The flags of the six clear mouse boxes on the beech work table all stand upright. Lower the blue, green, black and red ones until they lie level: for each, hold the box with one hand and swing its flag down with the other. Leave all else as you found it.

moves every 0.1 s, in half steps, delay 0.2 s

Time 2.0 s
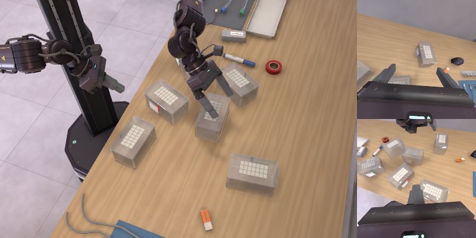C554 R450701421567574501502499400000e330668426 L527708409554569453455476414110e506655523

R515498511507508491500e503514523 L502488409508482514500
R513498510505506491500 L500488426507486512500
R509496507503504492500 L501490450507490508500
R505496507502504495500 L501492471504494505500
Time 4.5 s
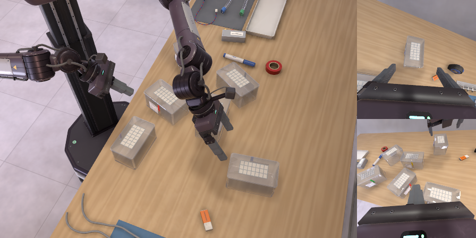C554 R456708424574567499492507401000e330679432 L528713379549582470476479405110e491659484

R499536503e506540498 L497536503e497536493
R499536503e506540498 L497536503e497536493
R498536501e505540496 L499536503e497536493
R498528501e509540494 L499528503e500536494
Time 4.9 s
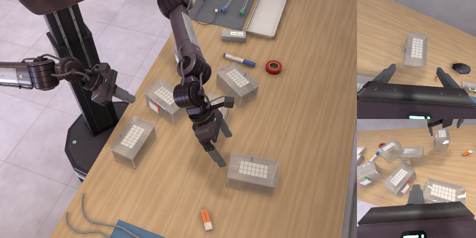C554 R456719424574567499492507401000e329687433 L528723379549582470476479405110e491668484

R499514503e509528494 L499512503e500522494
hold
R499498503
hold
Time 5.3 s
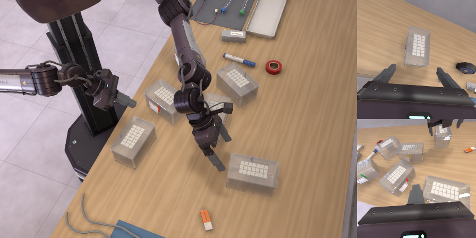C554 R456724424574567499492507401000e330695432 L528729379549582470476479405110e491676484

hold
L507516495
L517532489
L524544484
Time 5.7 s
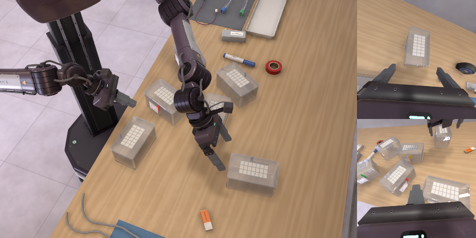C554 R456723424574567499492507401000e330695432 L528728379549582470476479405110e491676484

L527548482500500500468
L523542486
L516528491
L506512498
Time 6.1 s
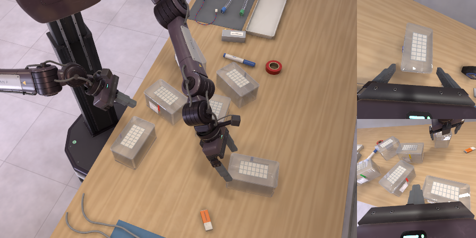C554 R456724424574567499492507401000e330695432 L534739374549582470477480405110e488672477

hold
L498498505500500500500
hold
hold
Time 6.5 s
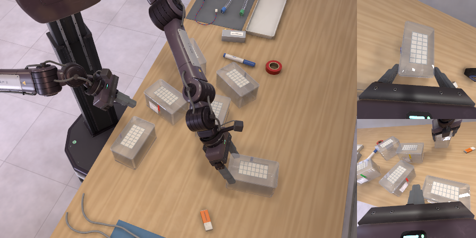C554 R456723424574567499492507401000e330695432 L535742373549582470476479405093e485669472

hold
hold
hold
L497498508
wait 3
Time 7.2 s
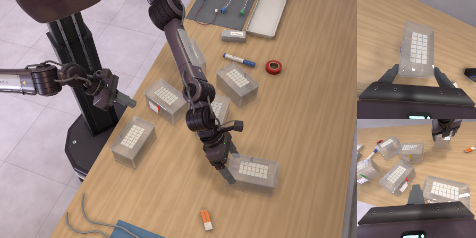C554 R456724424574567499492507401000e330695432 L535742373549582470476479405093e485669472

R509496505504504505500 L498474505
R518494508507508512500 L498448505
R531492511512514519500 L502420504
R538492515514520523500 L499406507
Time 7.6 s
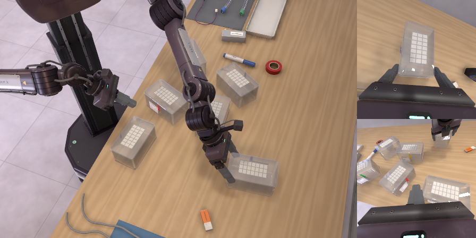C554 R457723424573568499491508401000e332696432 L535741374549582471476480405093e486669474

R544488517514522523500 L490404517500492500500
R545488516513524521500 L480416530500484500500
R547488515510528520500e617496517 L464448545499476498500
R550486516509532516500 L455478559499468498500
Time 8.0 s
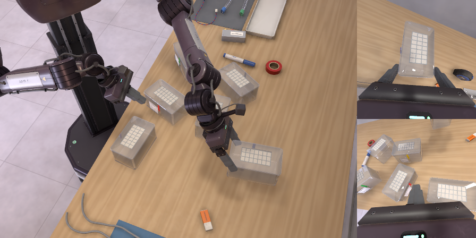C554 R464722426563577497478515403000e352698430 L535725374549582471477480405093e491670478

R555486519506534510500 L451494565500464500500
R557488518505534507500e577488529 L451498565500464500500
R558488515503534501500e552490522 L450498563500464500500
R496498502500500500500e500498496 L496496502500500500500
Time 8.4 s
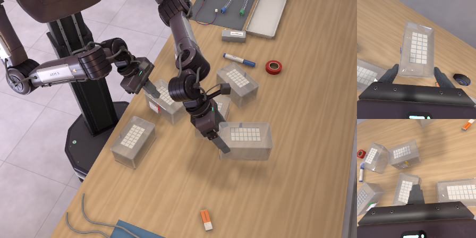C554 R477719430551586490453518414000e375696435 L527716387554582483500479402093e490677484

hold
hold
hold
hold
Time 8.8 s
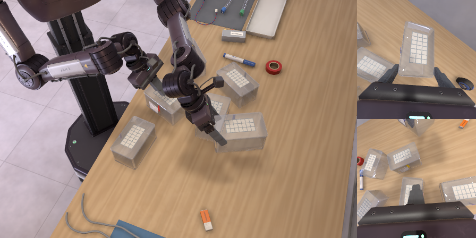C554 R480719431549586487447518417000e379696437 L525716391555583487507479402093e489680486

R496498502499500498500
R492504497501504493500
R487512490505510485500 L496498500499498498500
R483516485508514477500 L488498498499492498500
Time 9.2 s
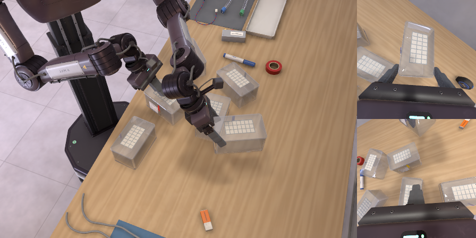C554 R480719431549586488447518417000e378696437 L524716390555582486507479402093e488680486

R484516483510518472500 L480496498501484497500
R491514482511520468500 L473494498501476497500
R496512480511520468500 L471494497499472498500
R504508479511520468500 L469496498500468500500
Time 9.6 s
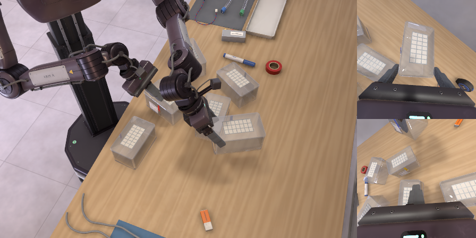C554 R478722428560579486442530424000e362696428 L522716390556582490513479403093e487679484

R515504479511520468500 L467496498500466500500
R524500479509520468500 L466498497499468498500
R530496479509520468500 L466496497499468498500
R538490478511522469500 L469496498500468500500
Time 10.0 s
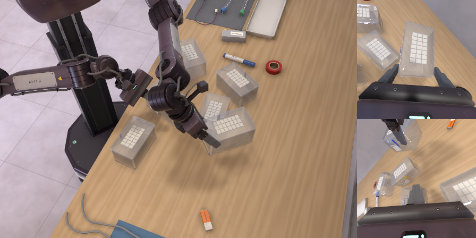C554 R479724423573566483441548435000e349694424 L517716389557582502533480408093e482676477

R547486479511522469500 L470496499500472500500
R559480480511520468500 L477496501500478500500
R567476479511520468500 L483496500500486500500
R574470481509518470500e567512533 L492498501500492500500
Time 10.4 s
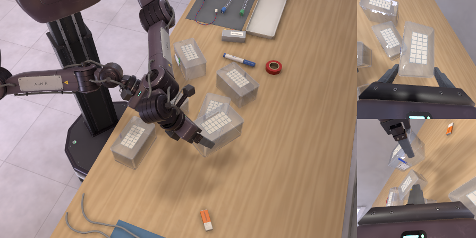C554 R488723417584548474446568451000e352696427 L509716388554582517557479420093e476671469

R573468483510516472500 L497498503
R562472488509514479500
R545478493505510485500
R524486496
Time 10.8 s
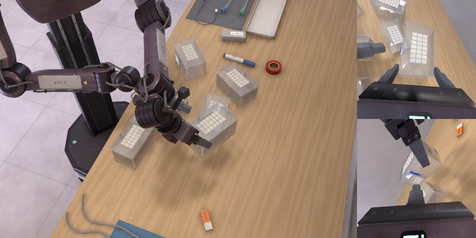C554 R504718412589531465457583464000e365699434 L507716387553582521563479425093e474669466

R506494500500502496500
hold
L495496504501498497500
R499498503 L497496503
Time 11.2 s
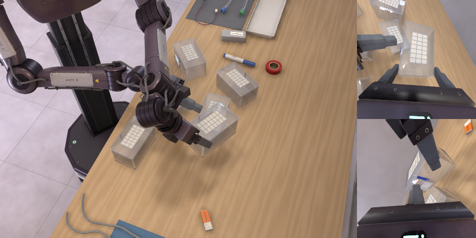C554 R510715411589525461462586467000e371698436 L507716387552582521563479425093e474669467

L499498503500500500500
L499498503
hold
hold
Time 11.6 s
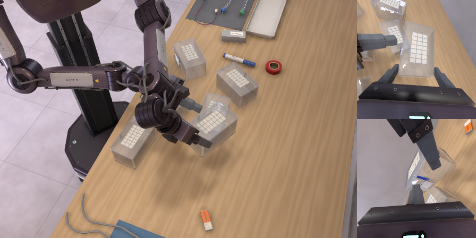C554 R510715411589525461462587467000e371698436 L507716387553582522563479425093e474669466

hold
hold
L496496502
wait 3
R503500492503498501500
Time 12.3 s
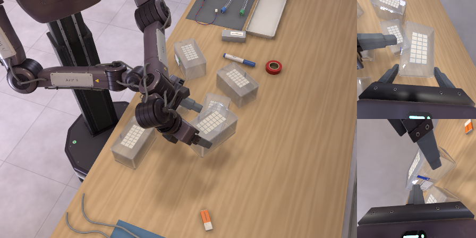C554 R510715411589525461462587467000e371698436 L507716387552582522563479425093e474668466

R508500482
R506498483
R500500489
R489498489
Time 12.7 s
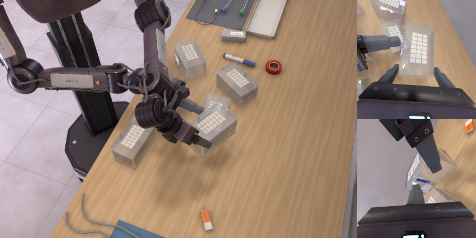C554 R512715408589525462462587468000e372697435 L507715387553582522563479425093e474668466

R481498486
R476502484
R478504483
R484508487
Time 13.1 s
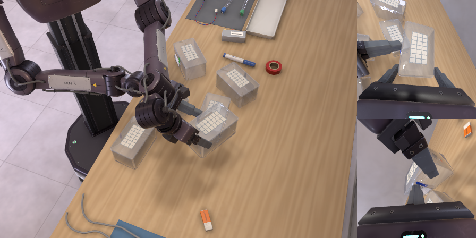C554 R510715406589525463462587468000e371697434 L507715387552582521563479425093e474668466

R488510492
R491512495500500500500
R495508498 L498496505
R498504501
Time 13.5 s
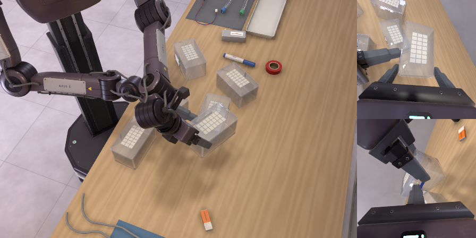C554 R506717403589525463462587468000e368698433 L507716387552582521563479425093e474668466

R496502502
R491496510
R484488519
R479476532
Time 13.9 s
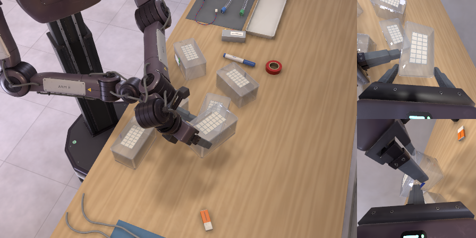C554 R506718403589525463462587468000e367698433 L507716387552583521563479425093e474669466

R476472536
R484480524
hold
hold
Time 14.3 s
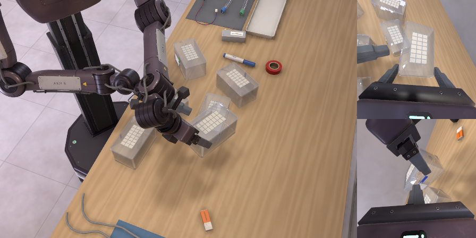C554 R502713409589525463462587468000e363699434 L507715387553582522563479425093e474668466

hold
R484498519 L508496499501510497500
R469496536 L517496495501518497500
R466498540 L527496493499526498500
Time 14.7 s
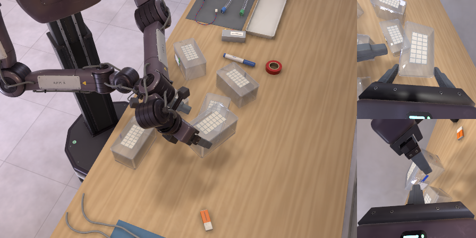C554 R501713409589525463462587468000e362699434 L507716387553582521562479425093e474668466

R474498532 L534496488499532498500
R486500519 L539498484500536500500
L538498482500538500500
L539498484500538500500
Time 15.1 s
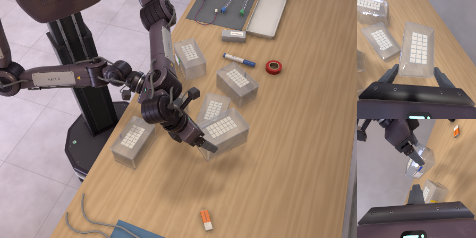C554 R495713417589525463462587468000e357701436 L514715384557582509544479413093e478669469

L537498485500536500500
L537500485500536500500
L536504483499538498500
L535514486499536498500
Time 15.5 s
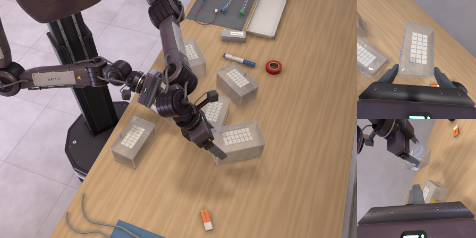C554 R495713417589526463462587468000e356701436 L522716380557582495521479405093e484670472

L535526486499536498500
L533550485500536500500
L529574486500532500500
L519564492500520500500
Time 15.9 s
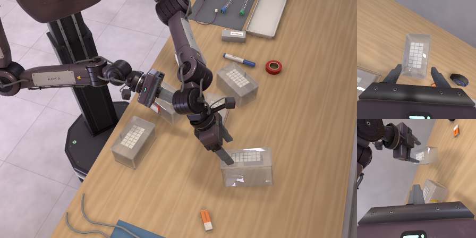C554 R495713417589525463462587468000e356701436 L530719376554582479493479402079e489668476

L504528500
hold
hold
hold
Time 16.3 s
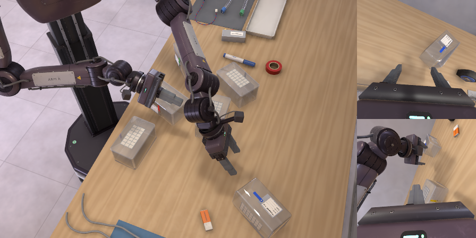C554 R495713417589526463462587468000e356701436 L535732373549582471478479405078e490667475

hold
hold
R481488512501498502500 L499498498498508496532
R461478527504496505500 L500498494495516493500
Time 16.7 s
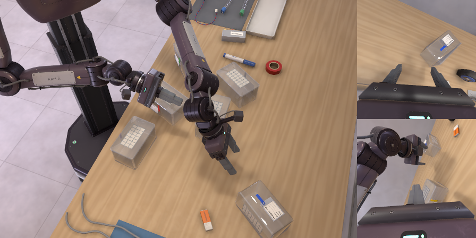C554 R495713417589526463462587468000e356701436 L535732374549582471478479405078e490667475

R445466540506494509500 L503500490494522490500
R438454545506492510500 L502502488492526486500
R438446545509492511500 L504502488492528481500
R441438541509492511500 L505504485492528481500
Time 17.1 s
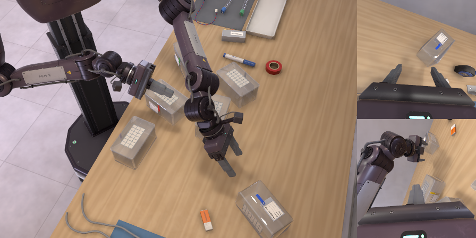C554 R486708423589531467459586470000e350700435 L536732371550578462464478409078e492668478

R449434538506492510500 L506502483492528481500
R457434533506492510500 L505502485492528480500
R469446524507494508500 L503500486491526478500
R480462515504496505500 L504502488491524478500
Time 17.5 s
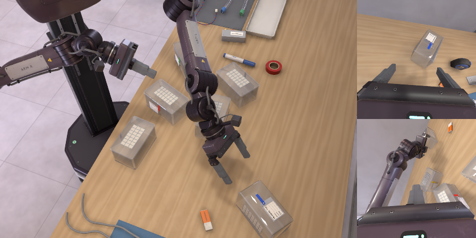C554 R474694432588540474454584472000e341699434 L537733367550568447443480420110e495669482

R489478511 L505500485492524475500
R496490506501498502500 L505502485492524475500
L503500486492520475500
L502500488493518477500
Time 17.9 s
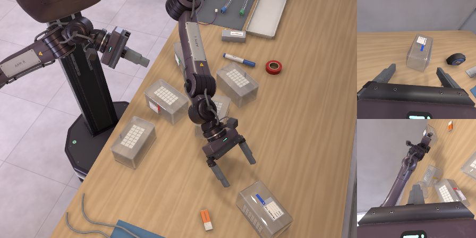C554 R471687434587544478452583473000e340699434 L538734364550555433426487434110e497669484

L501498491494514481500
L500498496495508487500
L500498500497504493500
L498498501498502496500
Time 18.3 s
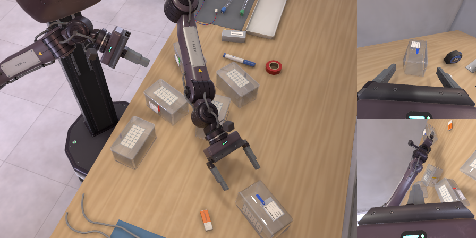C554 R471687434587544478451583473000e341699435 L539734361549544425417497444110e495670482

hold
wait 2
R496500502 L497496503
R496504502e500508506
R497510503e502514506 Le504508500
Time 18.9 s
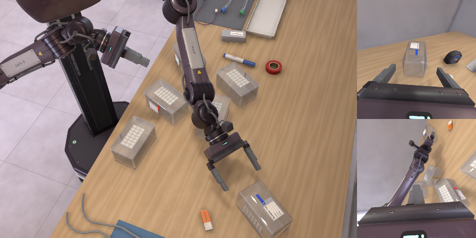C554 R471687434587544478451583473000e341699435 L540735360549542424416498445110e494671482

R500514504e503518503 Le508510503
R499518503e503522501 L497494503e510512504
R499524503e503526501 Le513516505
R499530503e502532504 L499496503e513520505
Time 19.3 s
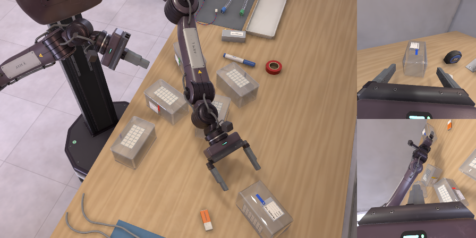C554 R471689434587544478451583473000e341702435 L539735361549542424416498445110e496672483

R499532503e503536503 Le514522507
R496534502e503540501 Le516524507
R496538502e503542501 Le516524507
R499540503e503542503 Le513526505
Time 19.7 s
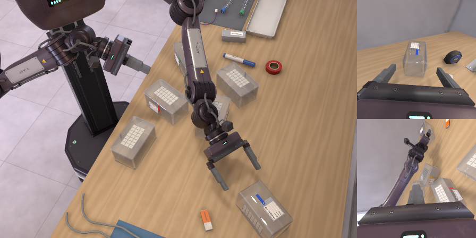C554 R471696434587544478451583473000e341708436 L539734361549542424417498445110e500676486

R499540503e501540502 Le511526506
R499542503e500540500 Le510526504
R497542503e501542502 Le510526503
R497540503e501542502 Le510526503
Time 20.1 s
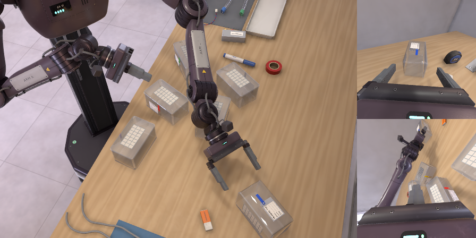C554 R471704434587544478451583473000e341717435 L539734361549542424417498445110e504682488

R498538501e501542502 Le510526503
R498538501e503542503 Le507528501
R499534503e503542503 Le507528501
R499530503e505538502 Le506524500
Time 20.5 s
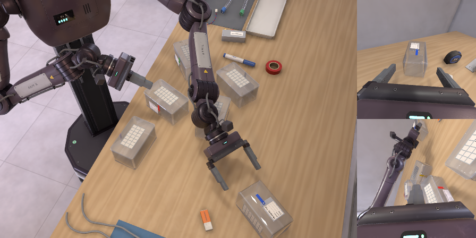C554 R471714434587544478451583473000e340726435 L539734361549542424417498445110e506687490

R498526501e503532503 Le504520498
R497522503e501526502 L498500501e501516497
R497518503e501520502 Le500514496
R499514503e501514502
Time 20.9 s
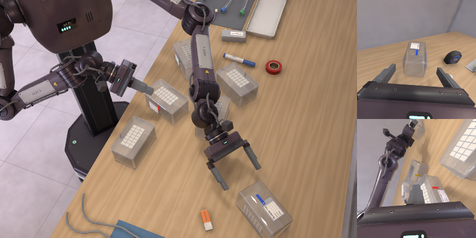C554 R471721434587544478451583473000e341734435 L540734361549542424417498445110e508692492

R499508503e501508502
Re501504502
hold
hold
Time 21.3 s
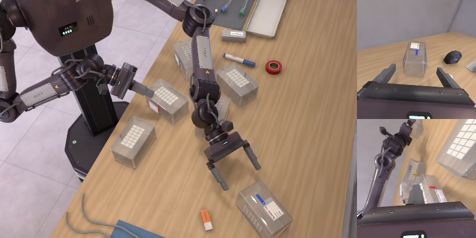C554 R471724434587544478451583473000e341737436 L540734361549542424417498445110e509694492

L506508489
R498500501 L516518476
L522526465
L526530459500500500460
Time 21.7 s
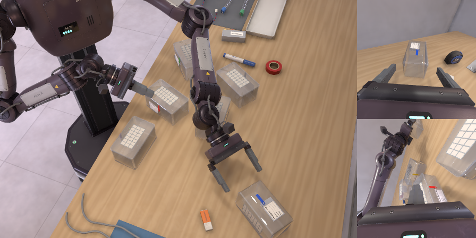C554 R471724434587544478451583473000e341737435 L541736359549542424417498445110e508695491

L521526466500502500460
L513516479500502500460
L508506493
L500500500500498500466
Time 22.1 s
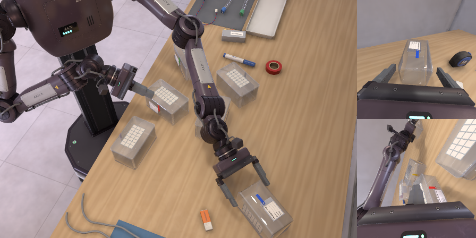C554 R471724434587544478451583473000e341737436 L546742351548543424416498446108e500695479

L497498503
hold
hold
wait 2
R499496503 L497494503
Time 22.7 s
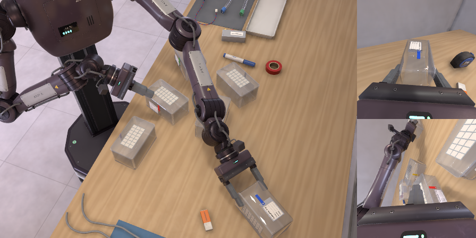C554 R471724434587544478451583473000e341737436 L547743350549542424416498445080e497695476

R499488503e501490502 L497484503e493488494
R497474503e500474500 L499470503e493474492
R497462503e501464502 L497456503e493462494
R497452503e506462504 L495448504e496456495
R499446503e509462505 L497442503e498454496
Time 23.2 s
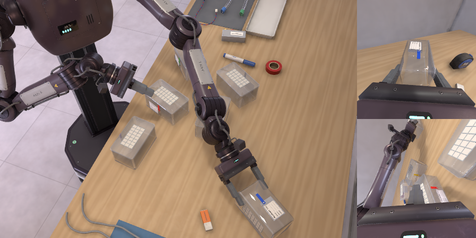C554 R471721434587544478451583473000e341734435 L547740350549543424416498445080e498692477

R499452503e506462504 L497450503e496458495
R498458501e501460502 L497456503e493460494
R496458502e501460502 L497456503497500499500e493458494
R496456502e502460504 L497454503e493458494
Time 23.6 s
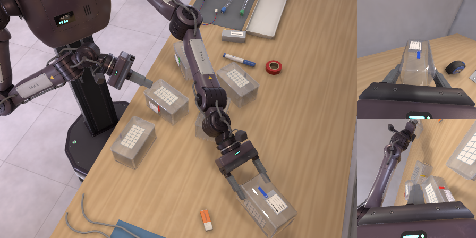C554 R471712434587544478451583473000e342725436 L547730350549543424416498445080e498682477

R499458503e502460504 L497454503e493458492
R499458503e503460501 L497454503e492458490
R499460503e501460502 L497456503e492460490
R497458503e501460502 L497456503e492458490
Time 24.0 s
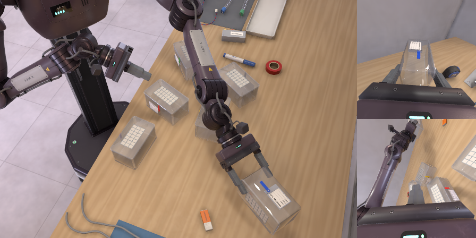C554 R471701434587544478451583473000e342716436 L547720350549542424416498445080e499673477

R497458503e501460502 L497456503e492458490
R499458503e501460502 L497456503e492458490
R499466503e498458501 L497462503e487462490
R497478503e496466500 L497474503e487472488
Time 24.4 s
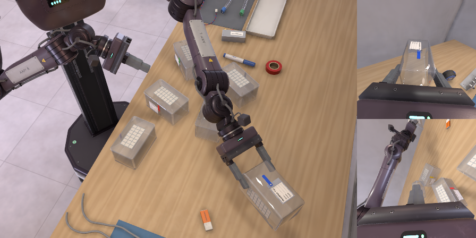C554 R471692434587544478451583473000e342706436 L547711350549542424416498445080e499664477

L497488503
hold
hold
R499496503
